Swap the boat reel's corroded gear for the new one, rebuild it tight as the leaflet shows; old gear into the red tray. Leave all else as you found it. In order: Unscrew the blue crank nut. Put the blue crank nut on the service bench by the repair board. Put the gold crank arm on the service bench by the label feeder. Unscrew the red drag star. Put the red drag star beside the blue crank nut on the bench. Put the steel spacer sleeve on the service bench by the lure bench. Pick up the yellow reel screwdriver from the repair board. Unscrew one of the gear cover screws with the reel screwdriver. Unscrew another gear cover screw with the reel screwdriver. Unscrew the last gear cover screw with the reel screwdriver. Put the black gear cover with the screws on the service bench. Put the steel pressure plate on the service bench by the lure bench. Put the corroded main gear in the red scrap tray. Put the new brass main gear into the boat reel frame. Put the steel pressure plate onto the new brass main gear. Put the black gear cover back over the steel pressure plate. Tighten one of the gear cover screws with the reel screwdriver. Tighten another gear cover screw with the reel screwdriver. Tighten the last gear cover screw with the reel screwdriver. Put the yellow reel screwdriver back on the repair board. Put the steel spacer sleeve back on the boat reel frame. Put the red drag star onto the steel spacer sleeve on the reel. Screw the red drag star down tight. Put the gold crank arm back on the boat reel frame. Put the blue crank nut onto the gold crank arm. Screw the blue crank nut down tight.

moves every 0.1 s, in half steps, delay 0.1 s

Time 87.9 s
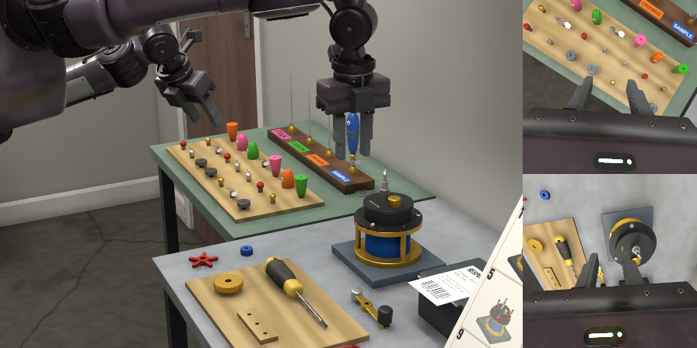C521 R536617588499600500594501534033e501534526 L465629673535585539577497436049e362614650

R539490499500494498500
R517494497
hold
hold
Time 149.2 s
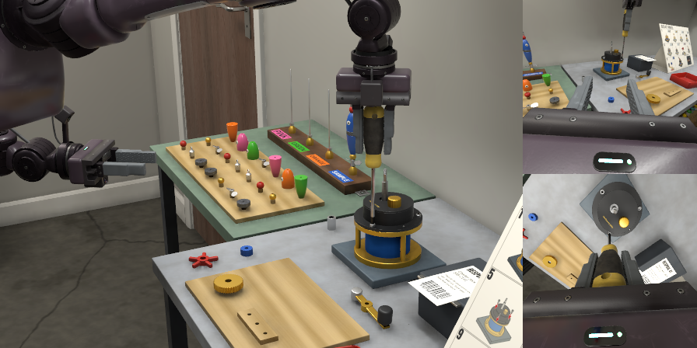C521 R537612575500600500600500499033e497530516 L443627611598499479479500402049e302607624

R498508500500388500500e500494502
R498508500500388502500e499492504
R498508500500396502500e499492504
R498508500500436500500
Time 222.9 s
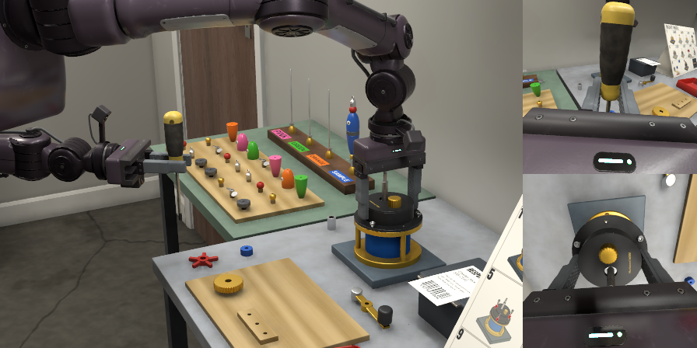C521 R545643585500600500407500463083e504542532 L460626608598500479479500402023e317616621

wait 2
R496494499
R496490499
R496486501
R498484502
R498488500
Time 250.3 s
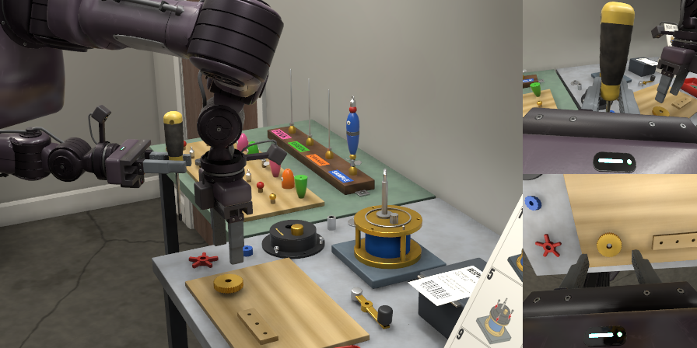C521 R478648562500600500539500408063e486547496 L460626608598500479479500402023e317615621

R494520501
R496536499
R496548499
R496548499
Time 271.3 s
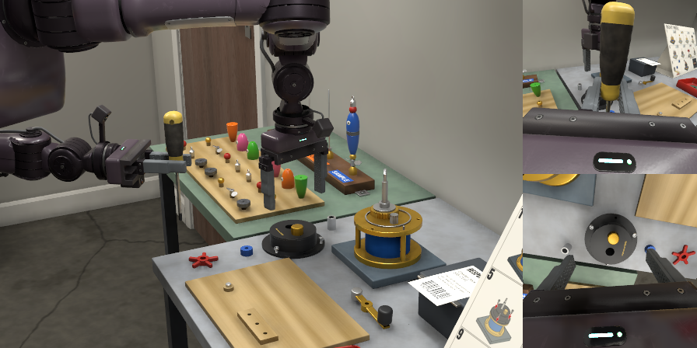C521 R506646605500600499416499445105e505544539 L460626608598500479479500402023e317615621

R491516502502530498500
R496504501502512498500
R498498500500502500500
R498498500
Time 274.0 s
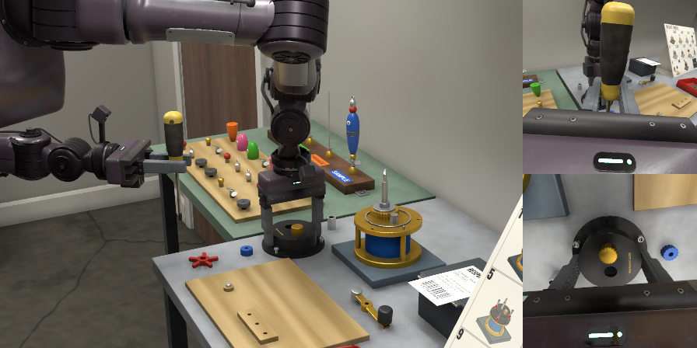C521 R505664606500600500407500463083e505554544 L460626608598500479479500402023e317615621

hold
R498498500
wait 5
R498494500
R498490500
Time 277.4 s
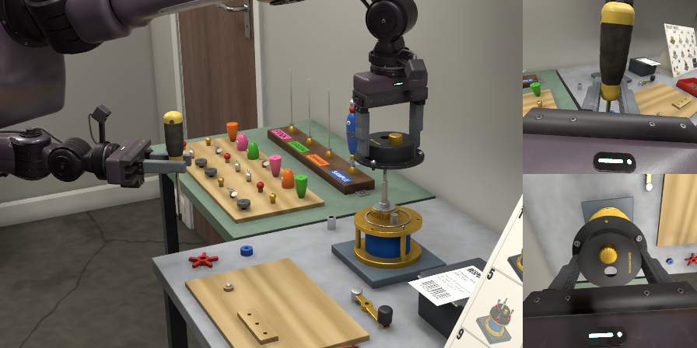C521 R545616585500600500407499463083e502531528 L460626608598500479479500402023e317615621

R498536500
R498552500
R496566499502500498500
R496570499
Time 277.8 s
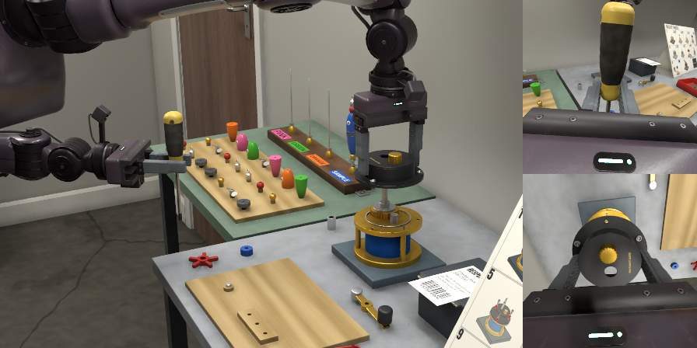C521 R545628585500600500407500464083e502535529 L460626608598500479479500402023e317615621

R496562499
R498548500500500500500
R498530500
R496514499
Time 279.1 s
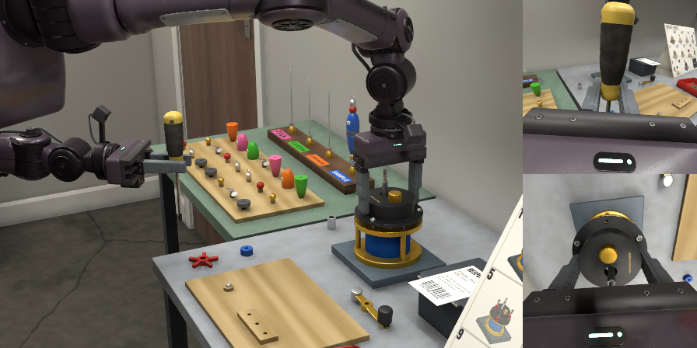C521 R545641585500600500407500464083e504540532 L460626608598500479479500402023e317615621

R496504499
R496502499
R498502500
R498504500
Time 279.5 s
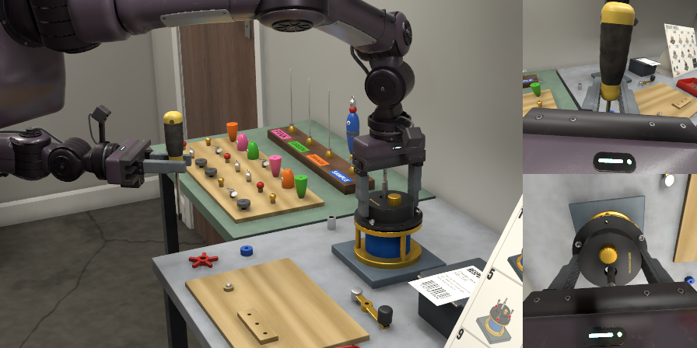C521 R545642585500600499407500464083e504540532 L460626608598500479479500402023e317615621

hold
hold
hold
hold
R496502499
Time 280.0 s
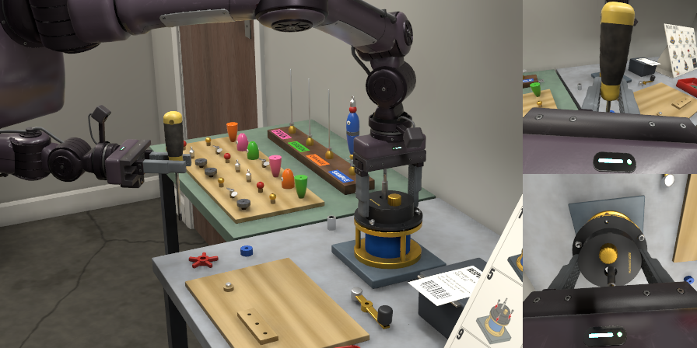C521 R545642585500600499407499464083e504540533 L460626608598500479479500402023e317615621

R496502497500500498500
hold
R496502497
R495502495
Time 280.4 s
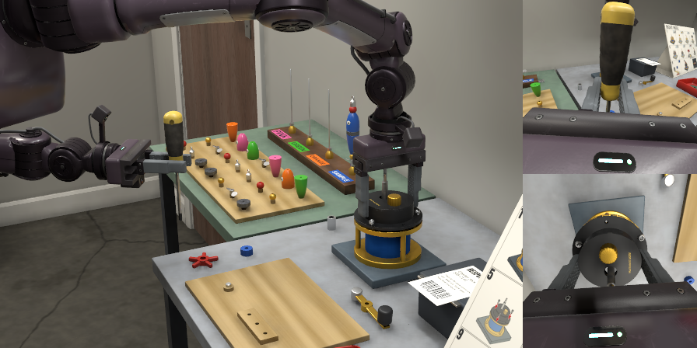C521 R545642585500600499407500464083e504540532 L460626608598500479479500402023e317615621

hold
hold
R494500497
R496500499
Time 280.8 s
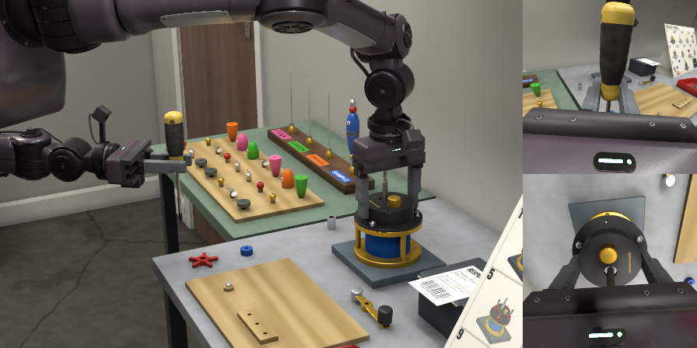C521 R545643585500600500407500463083e504540531 L460626608598500479479500402023e317615621

hold
hold
R498500500500500500521
hold
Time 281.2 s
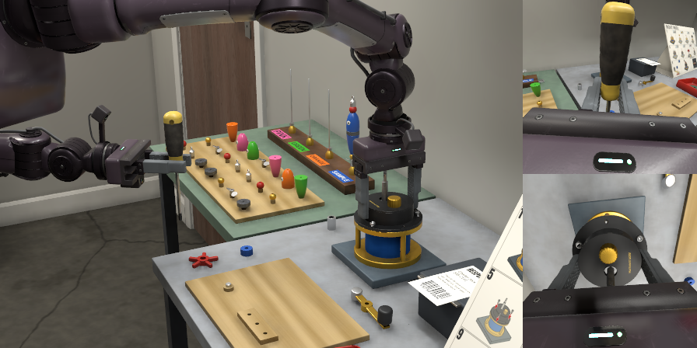C521 R545643585500600500407500463083e504541532 L460626608598500479479500402023e317615621

R496500499
hold
hold
hold
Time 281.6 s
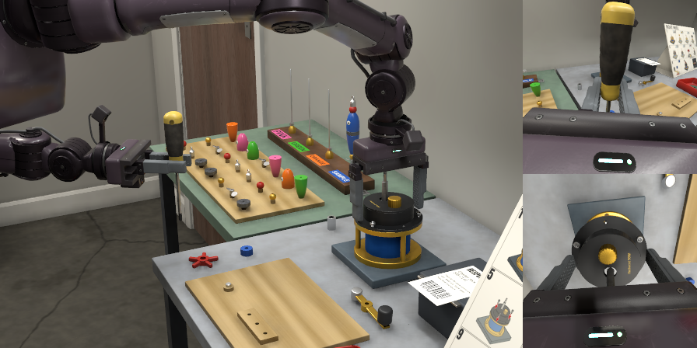C521 R545643584500600500407500463104e504541532 L460626608598500479479500402023e317615621

R498494500
R498480500
R496464499
R496446501
R496434499
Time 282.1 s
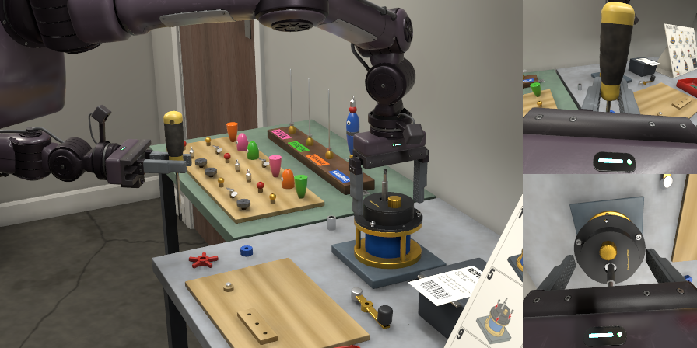C521 R545639584500600500407500463104e503539531 L460626608598500479479500402023e317615621

R498428500
R498432500
R498450500
R496466501
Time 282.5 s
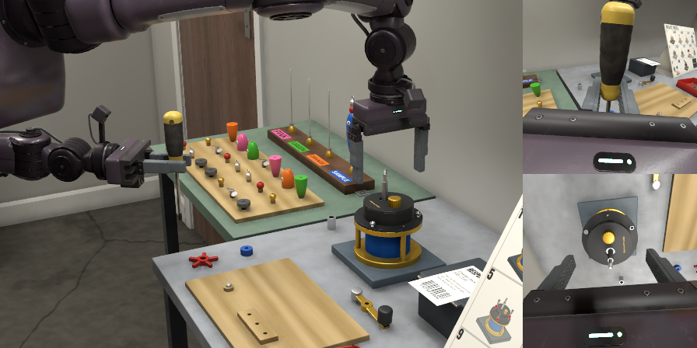C521 R545625584500600500407500463104e502535528 L460626608598500479479500402023e317615621

R485464503498492500500
R470456506498478500460
R444458514500456500460
R421464519500436500460e491476484
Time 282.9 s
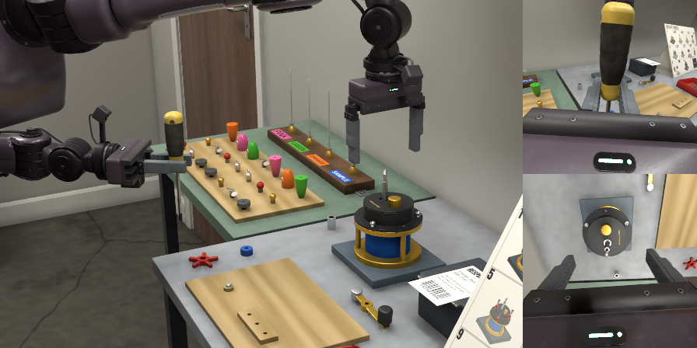C521 R541616586500600499412500452104e501533525 L461626608598500479479500402023e317615621

R406468523500426500500e492474490
R399470525500422502460e494482491
R397474525500420502468e496486499
R399474525500418502500e497480506
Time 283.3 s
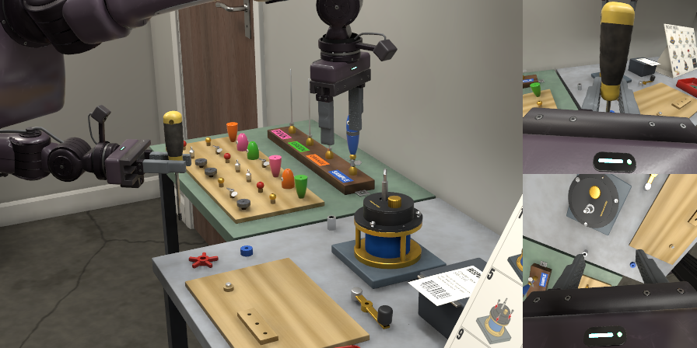C521 R523610590501600500445500416067e500529522 L460626608598500479479500402023e317615621

R399474525500418500500e495472513
R399474527500420500500e494462519
R397472525500420502500e495462526
R397472525500420502500e492454531
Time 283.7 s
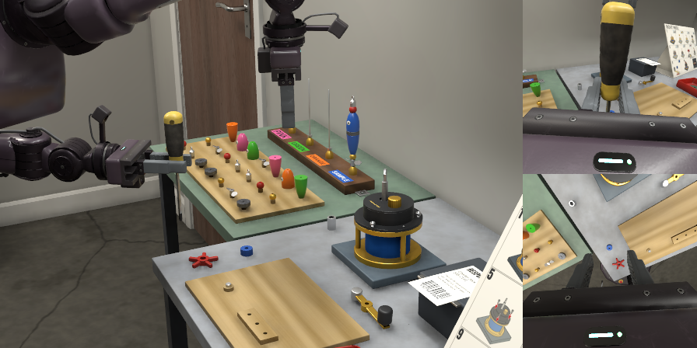C521 R499604597501600500512500401049e498521526 L460626608598500479479500402023e317615621

R399474527500420502500e489448539
R399478527500418502500e487452544
R397482527500418502500e488458553
R397486527500420502500
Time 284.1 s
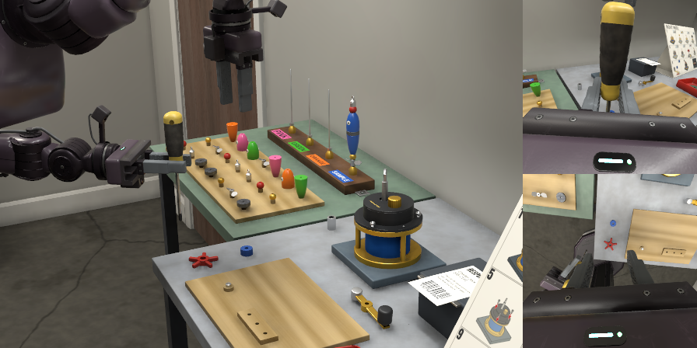C521 R477599602501600500568499427049e495510535 L460626608598500479479500402023e317615621

R401494526500426502500
R412506524502434502500
R438530517502452502500
R464554509500474502500
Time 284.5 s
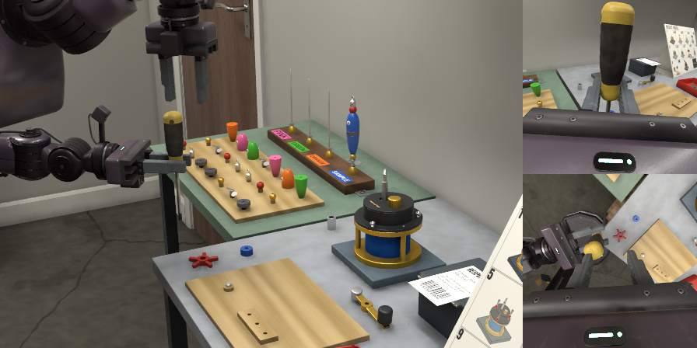C521 R460598607501600500594499467049e494506545 L460626608598500479479500402023e317615621

R483570505500490502500
R496578501
R498572500502500500500
R498560500502500500500
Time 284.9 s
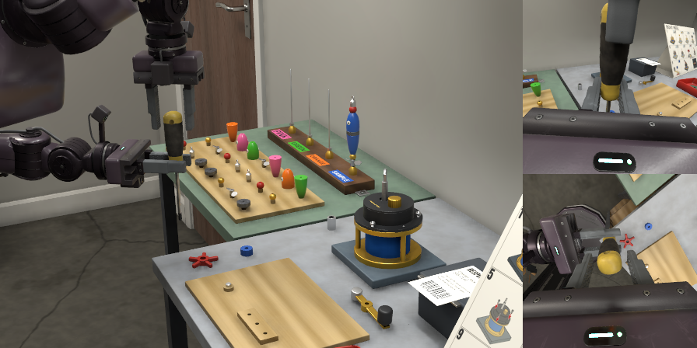C521 R455613609500600499598500479049e496511556 L460626608598500479479500402023e317615621

R498538500
R496520497
hold
R498500500
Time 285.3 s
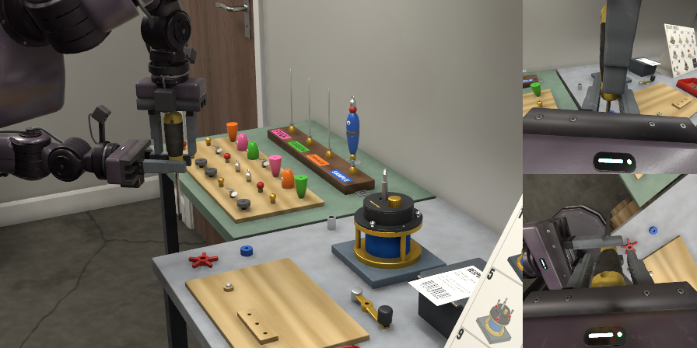C521 R455622609500600500598500479049e497516560 L460626608598500479479500402023e317615621

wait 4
R498500500500500500460
R498500500500500500460
R498498500500500500460
hold
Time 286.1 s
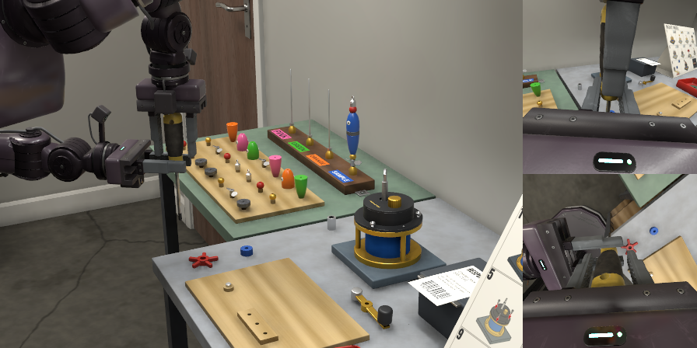C521 R455623609500600500598500479049e498517560 L460626608598500479479500402023e317615621

hold
R498500498500500500460
R498500498
hold
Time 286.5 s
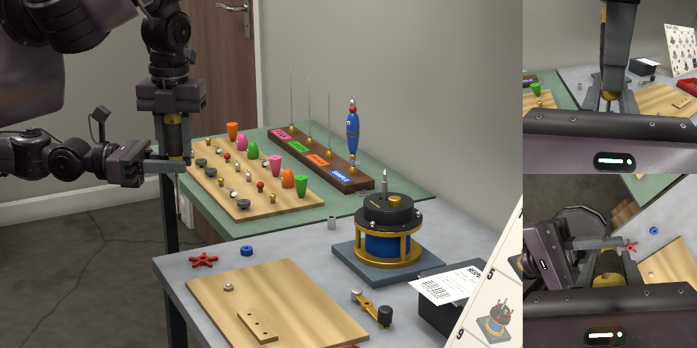C521 R455622609499600500598501479033e498517560 L460626608598500479479500402023e317615621

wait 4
L498498500500500498526
hold
hold
L496498499500500500500
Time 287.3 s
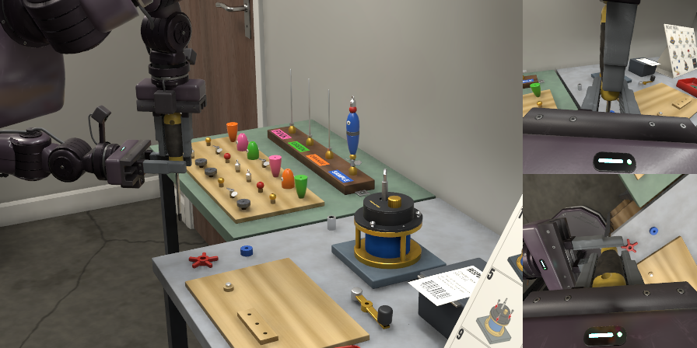C521 R455623608500600500598500479033e498517560 L460626608598499479479501402039e317615621

hold
hold
L490500500
L477500504
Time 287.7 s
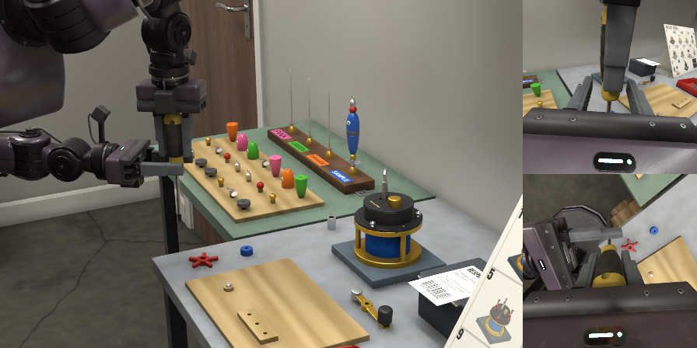C521 R455623609499600500598501479033e498517560 L460626608598499479479500402049e316614621

L453498509
L430498515
R504496499500498498500 L428500515
R518492493500492498500 L445500510
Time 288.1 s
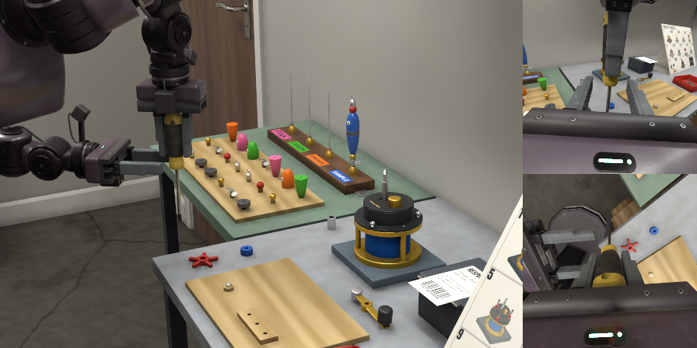C521 R456622608500600500598500480033e498517560 L447626611598500479479500402049e305608624

R541488488500486500500 L469498504
R569484481500478500500e516516428 L488498500
R588480474500470500500e515522411
R597480472500468500500e506514414
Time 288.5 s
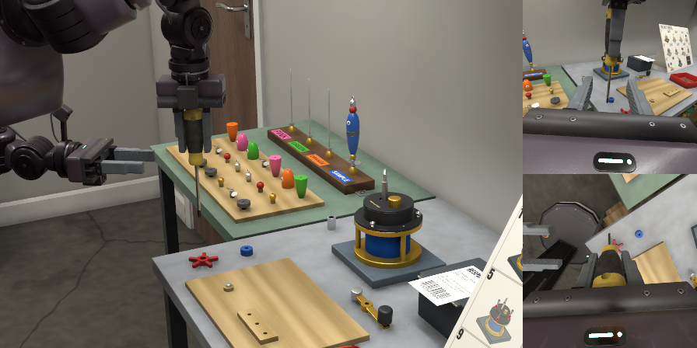C521 R469619605500600500600500496033e500519545 L443626611598500479479500402049e301606624

R597478474500468500500e498508424
R595476473500466498500e494506436
R595476473500466498500e492504448
R594478475500466498500e493506460
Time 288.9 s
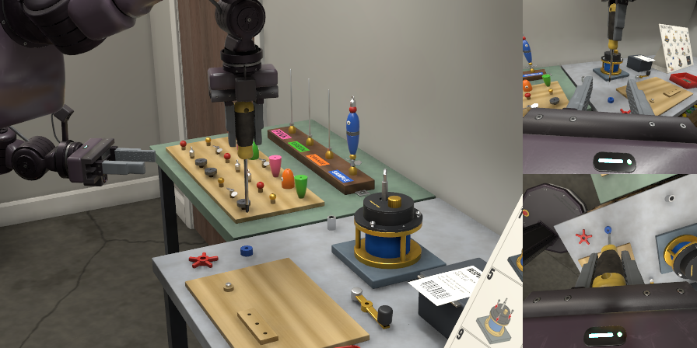C521 R491615599499600501598500520033e499521530 L443626611598499479479500402049e302606624

R597478474498466500500e495508471
R597478474498466500500e494500477
R592480479500470498500
R583480490500474498500
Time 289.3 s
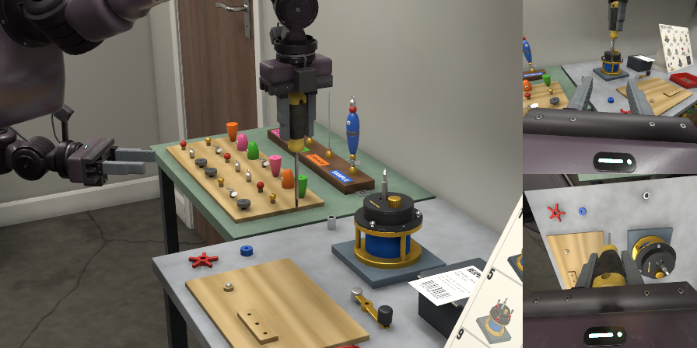C521 R513611593499600500590501544033e498522524 L443626611598500479479500402049e302606624

R575486504498482498500
R564492518498490498500
R557496523
R558496517
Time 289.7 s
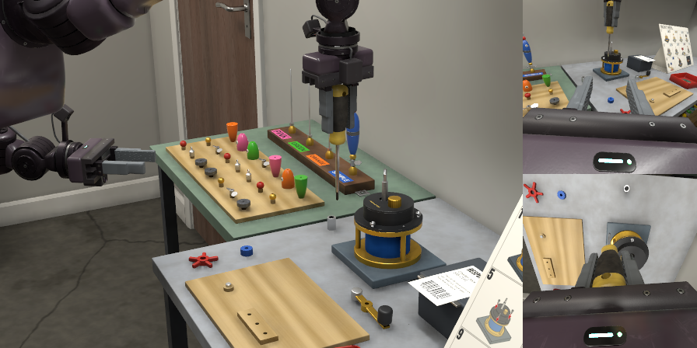C521 R527609595499600500586501552033e499520529 L443626611598499479479500402049e302606624

R554498506
R547500497
R536500495
R519502496e506514509
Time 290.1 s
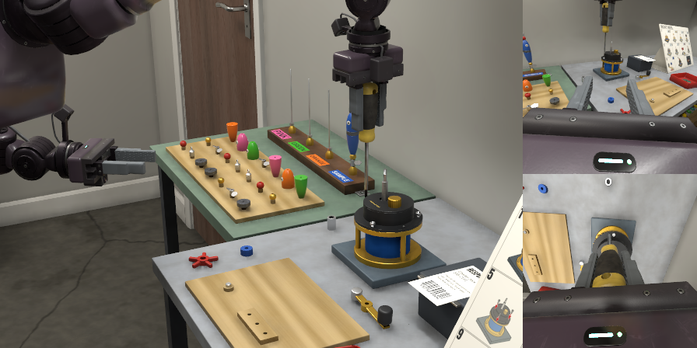C521 R539609596500600500586500552033e500520537 L443626611598500479479500402049e301606624

R507500497
hold
hold
R496498499
hold
